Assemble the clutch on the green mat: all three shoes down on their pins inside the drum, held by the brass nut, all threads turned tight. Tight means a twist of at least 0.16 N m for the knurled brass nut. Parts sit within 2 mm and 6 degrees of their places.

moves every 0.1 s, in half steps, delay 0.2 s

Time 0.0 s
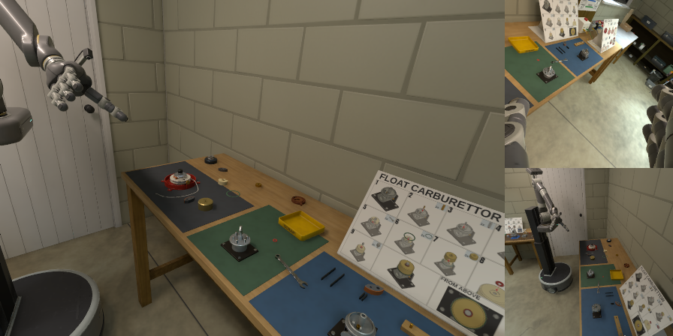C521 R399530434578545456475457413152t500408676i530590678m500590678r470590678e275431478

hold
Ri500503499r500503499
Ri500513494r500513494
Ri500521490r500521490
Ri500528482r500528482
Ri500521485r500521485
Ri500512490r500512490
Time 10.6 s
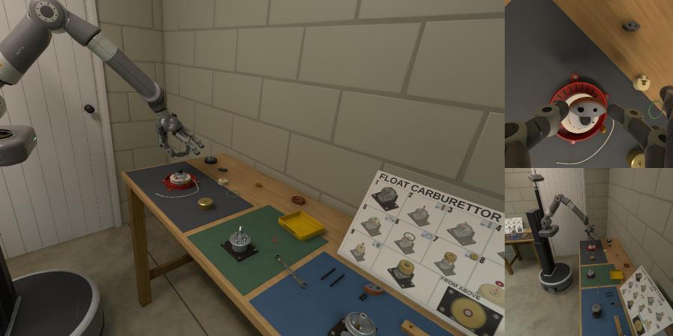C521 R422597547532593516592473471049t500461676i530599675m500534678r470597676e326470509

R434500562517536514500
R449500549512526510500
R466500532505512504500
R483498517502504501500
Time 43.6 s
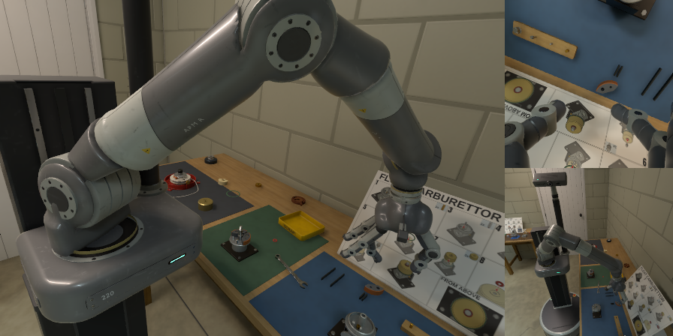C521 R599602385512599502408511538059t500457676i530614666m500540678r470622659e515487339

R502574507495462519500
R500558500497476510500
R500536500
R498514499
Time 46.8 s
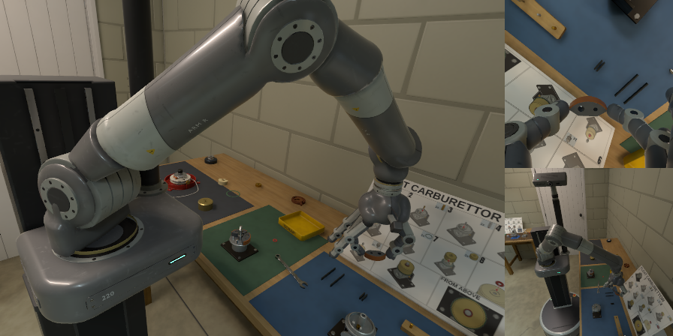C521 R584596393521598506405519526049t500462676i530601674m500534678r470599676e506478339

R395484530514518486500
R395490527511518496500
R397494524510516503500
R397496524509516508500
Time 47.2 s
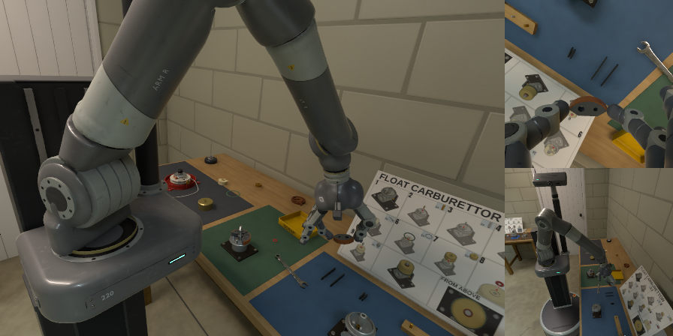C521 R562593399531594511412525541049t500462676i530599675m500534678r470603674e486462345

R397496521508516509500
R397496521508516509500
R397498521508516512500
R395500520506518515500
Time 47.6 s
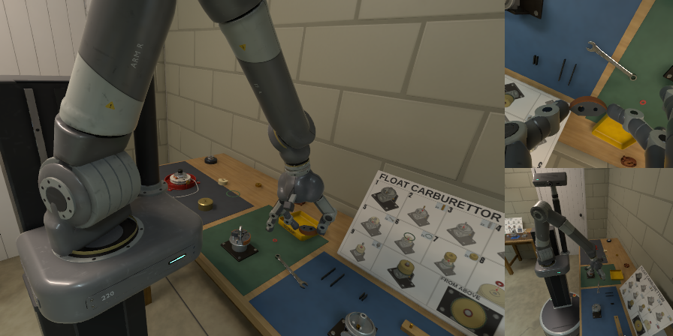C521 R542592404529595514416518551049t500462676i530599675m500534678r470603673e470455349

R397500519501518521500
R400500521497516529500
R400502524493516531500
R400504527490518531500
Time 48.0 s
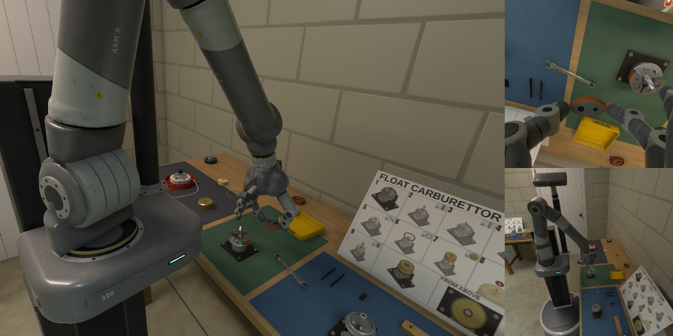C521 R516592408515598510423505564049t500462676i530599675m500534678r470603673e458451353

R409512532490516525500
R425524534492514519500
R453544526494512513500
R474564515496508507500
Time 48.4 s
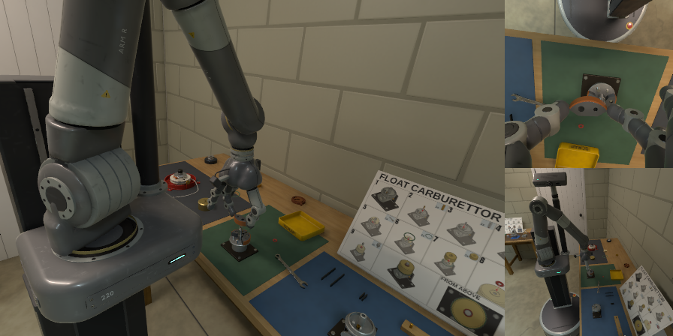C521 R497596414501600503432499573049t500462676i530599675m500534678r470603673e462452356

R488560508
R495544503502500501500
R497522500
R500508500
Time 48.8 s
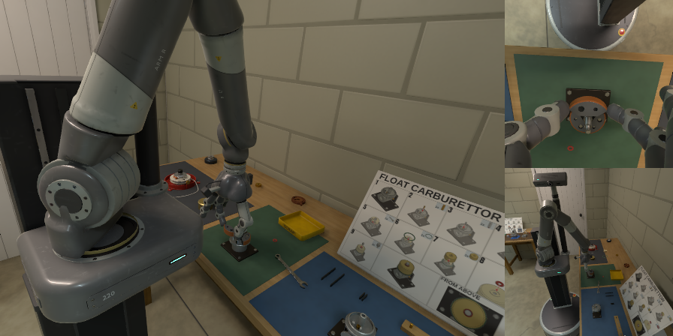C521 R495608415498600501434498575049t500462676i530599675m500534678r470603673e478458360

hold
hold
R508506506
R516514516
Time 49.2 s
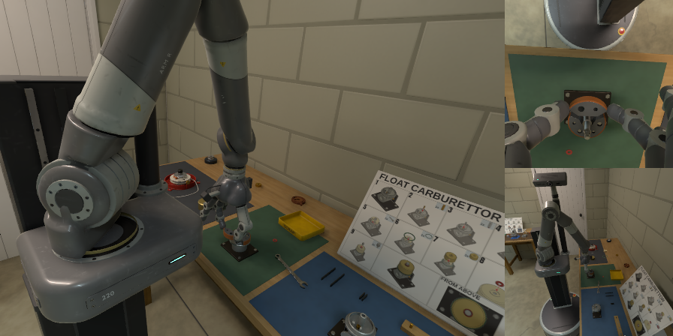C521 R495609416498600502433497575049t500462676i530599675m500534678r470603673e479458361

R520516519
R520514519
R513514513
R505516507
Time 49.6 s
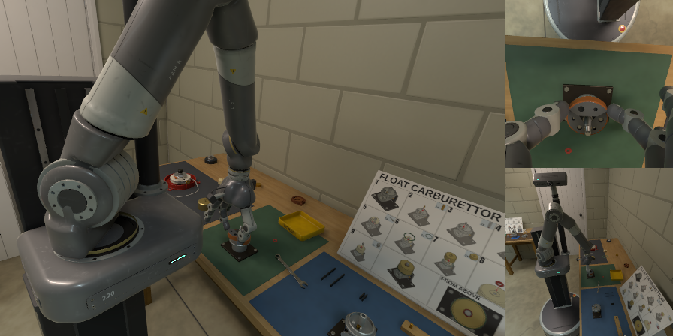C521 R499612420498600502433497575049t500462676i530599675m500534678r470603673e485462363

R502516501
R500516500
hold
R500502500
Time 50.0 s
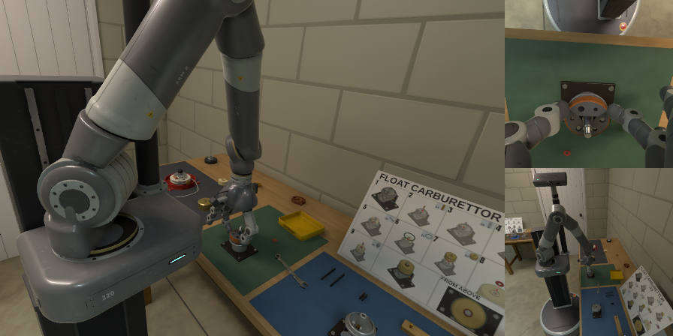C521 R500616420498600502434497575049t500462676i530599675m500534678r470603673e488464366

hold
hold
R500504500500502500500t500505499m500493499r500504498
Rt500502500m500498500r500501499
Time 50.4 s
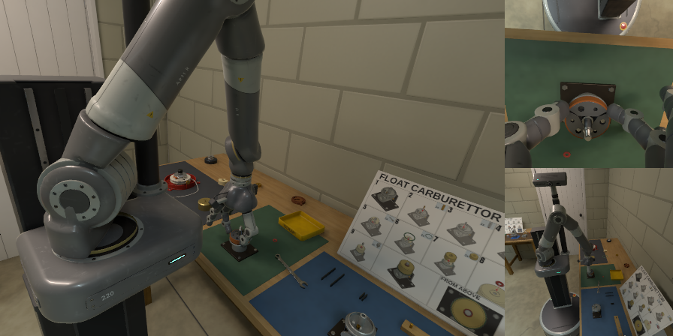C521 R500616420498600502433497575049t500462676i530599675m500534678r470603673e488464366

Rt500499500m500501500r500501500
R502502501t500498500m500502500r500499501
Rt500496500m500503500
Rm500503500
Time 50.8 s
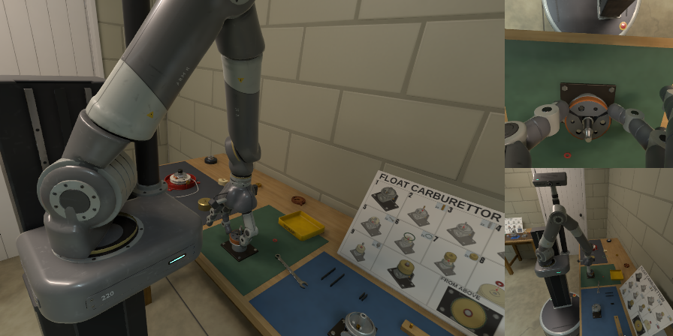C521 R500616420498600502434497575052t500461676i530599675m500536678r470604673e488464366

R500498500t500497500i500503498m500503500r500502499
R500482500
R500462500t500497500i500512493m500504500r500510493
R505440507503498497500t500489500i500516490m500512500
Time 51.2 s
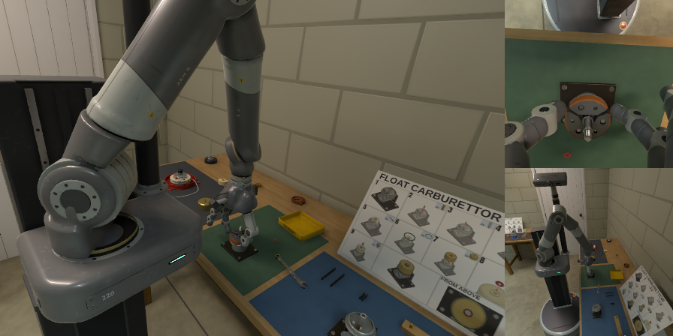C521 R500615420498600502434497575059t500457676i530601674m500540678r470605672e487463365

R513428516505496494500t500487500i500516490m500513500r500514490
R530438535509496489500i500511492r500510492
R547456557513494485500i500507494
R558472571513494485500i500505496r500505496
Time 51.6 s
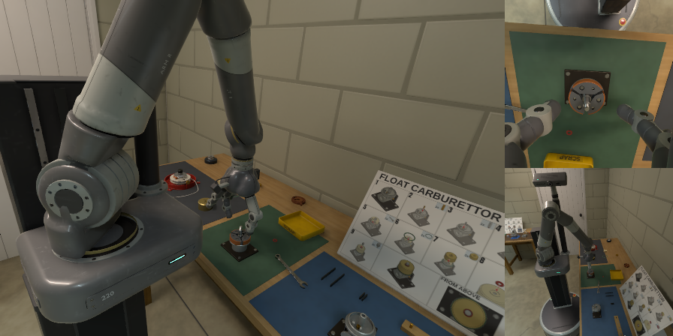C521 R503601424504600506432498574081t500447676i530618663m500551678r470615665e477458360

R565484579511494486500i500505496r500506495
R565492582512494489500m500501500r500506495
R565496582512494489500i500504496r500505496
R560498578514494486500r500505496
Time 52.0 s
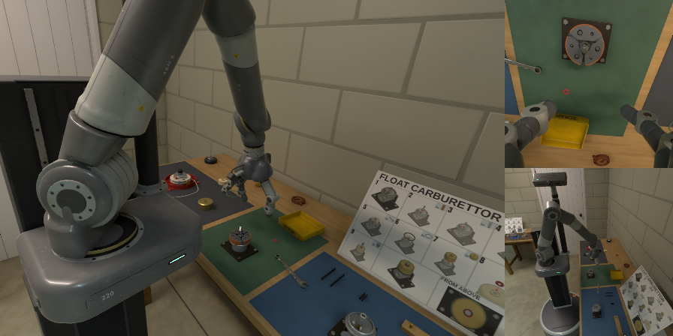C521 R519597444514598516428498570085t500444676i530623659m500553678r470618663e482460364

R550500572516494484500i500502498
R532500555513496487500r500505496
R519498536
R509498518
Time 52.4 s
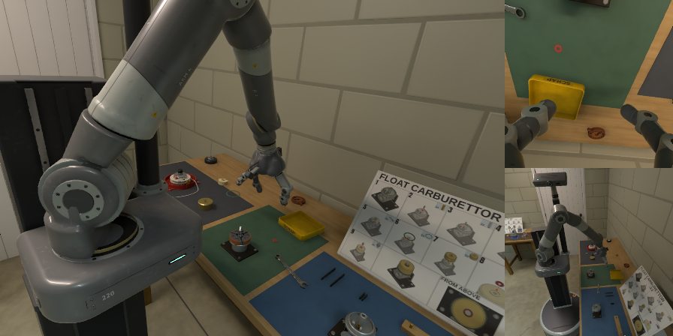C521 R528597457521595524426499567085t500444676i530625657m500553678r470623659e488465371

Rr500502498
R500500500
R500500500501500498500
R500500500
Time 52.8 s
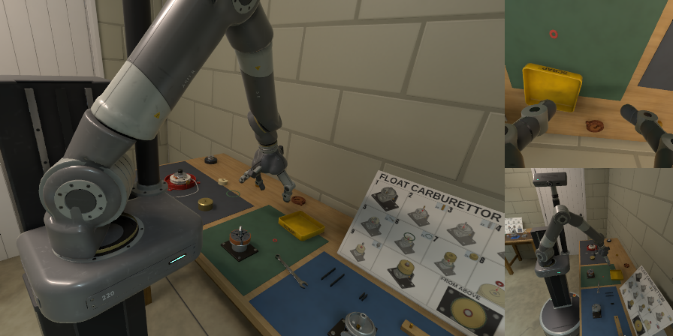C521 R529596459522594525426499567085t500444676i530625657m500553678r470623659e489465372

hold
hold
hold
B497500497
B487500488
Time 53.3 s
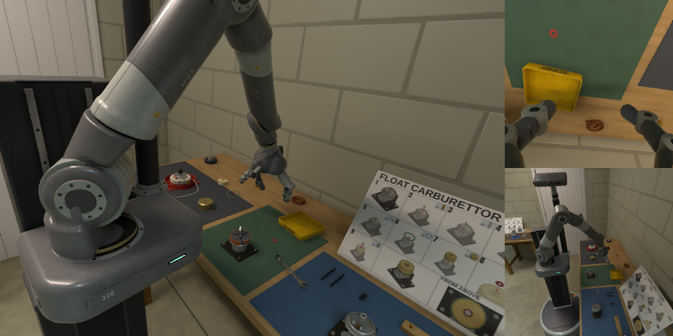C521 R529597459522594526426499567085t500444676i530625657m500553678r470623659e488465372

B474501477
B461501466
R497500500 B451502458
B443502451
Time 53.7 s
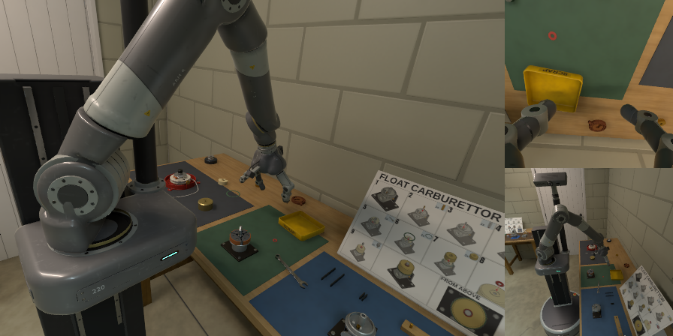C521 R528596460524594524430499572085t500444676i530625657m500553678r470623659e481465376

R501500498 B440503449
B440503448
B444503451
R500500500 B451502458
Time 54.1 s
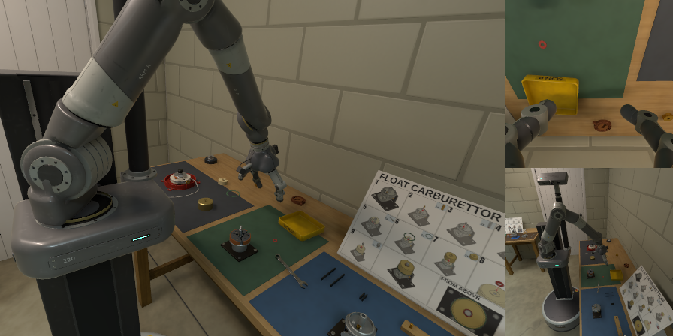C521 R524597462528594520444499583085t500444676i530625657m500553678r470623659e465465386

B460501467
B472501477
R500500500 B487500488
B494500502
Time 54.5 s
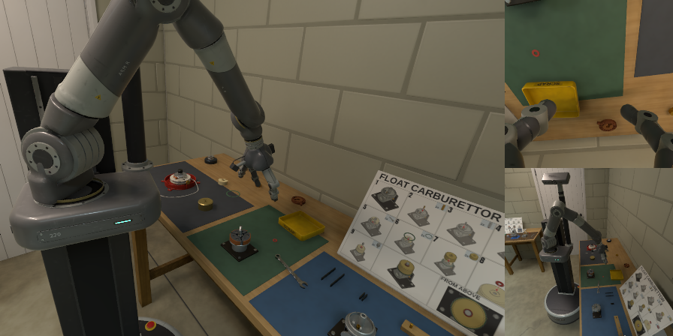C521 R521597464529594517452499588085t500444676i530625657m500553678r470623659e455465395

B489500516
B479500530
R494498511 B470499543
B461498555
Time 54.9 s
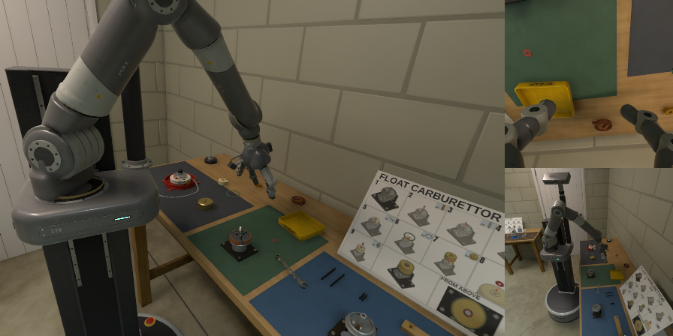C521 R517597473528594519448498585085t500444676i530625657m500553678r470623659e453465402

B455498563
B450497569
R497498503 B448497573
B447497572
